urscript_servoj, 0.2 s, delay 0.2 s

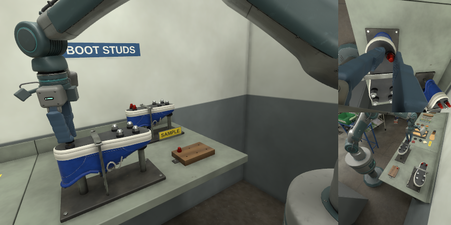R joints -32 42 69 -7 65 151, 631 340 191, 13 -6 -99, 89 -43 14, 24. Torso joints 135. Camera 88 420 353, 74 -63 -25, -66 -75 -7
servoj([-0.5582, 0.7357, 1.1970, -0.1292, 1.1301, 2.6294])
rq_move(188)
set_torso([0.135])

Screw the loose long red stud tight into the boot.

servoj([-0.5605, 0.7399, 1.1895, -0.1312, 1.1449, 2.6286])
rq_move(196)
